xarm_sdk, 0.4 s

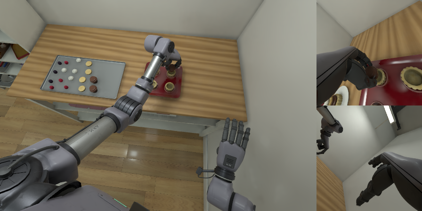R 416 -173 1003, 90 -3 -43, 42 30 86, 96, tips 15 -12 123, 26 105 124, 5 106 125, -16 106 122, -40 102 103. L 689 182 876, 0 0 -100, -76 64 0, 38, tips 15 -19 124, 23 -72 125, 5 -72 125, -12 -42 58, -28 -39 52. Base. Camera 210 26 1524, 32 17 -93, 46 -89 0
right.set_servo_cartesian([416.0, -173.1, 1003.0, 116.9, 16.3, 96.4])
right.set_gripper_position(850)
right.move_thumb(15.0, -12.1, 123.1)
right.move_index(25.9, 105.5, 124.4)
right.move_middle(5.0, 106.4, 125.3)
right.move_ring(-16.1, 106.2, 121.7)
right.move_little(-39.7, 102.0, 103.2)
left.set_servo_cartesian([689.1, 181.6, 876.4, 179.9, 0.3, -130.1])
left.set_gripper_position(340)
left.move_thumb(15.0, -18.5, 124.4)
left.move_index(22.7, -71.7, 125.0)
left.move_middle(5.0, -72.1, 125.4)
left.move_ring(-11.7, -42.0, 57.7)
left.move_little(-27.5, -39.3, 52.1)
base.move(0.0, 0.0, 0.0)

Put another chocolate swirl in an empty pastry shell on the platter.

right.set_servo_cartesian([416.0, -173.0, 1003.0, 117.0, 16.2, 96.4])
right.move_index(25.9, 105.4, 124.4)
right.move_middle(5.0, 106.3, 125.3)
right.move_ring(-16.1, 106.2, 121.8)
left.set_servo_cartesian([688.1, 180.5, 848.6, 180.4, 0.1, -129.7])
left.set_gripper_position(207)
left.move_thumb(15.2, -26.5, 123.4)
left.move_index(22.7, -69.3, 124.9)
left.move_middle(5.0, -68.1, 124.3)
left.move_ring(-11.4, -41.3, 58.1)
left.move_little(-27.2, -38.9, 52.4)
base.move(0.0, 0.1, 0.0)
